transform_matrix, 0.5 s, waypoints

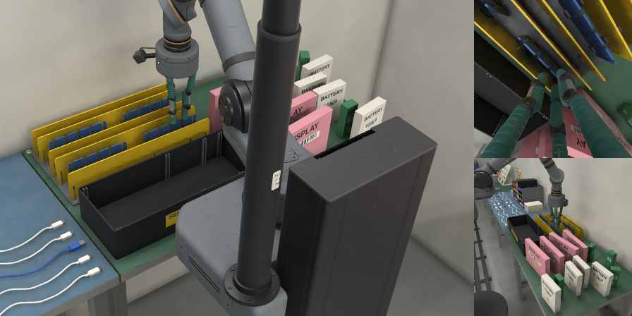R 588 -121 105, 0 0 -100, 100 0 0, 23. Base. Camera -621 689 1187, 59 -49 -64, -60 -80 6
matrix: -0.002 1.000 0.003 0.588 1.000 0.002 -0.001 -0.121 -0.001 0.003 -1.000 0.105; gripper: 0.023
base: 0.000 0.000 0.000

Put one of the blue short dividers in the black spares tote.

matrix: -0.003 1.000 0.008 0.589 1.000 0.003 -0.001 -0.124 -0.001 0.008 -1.000 0.075
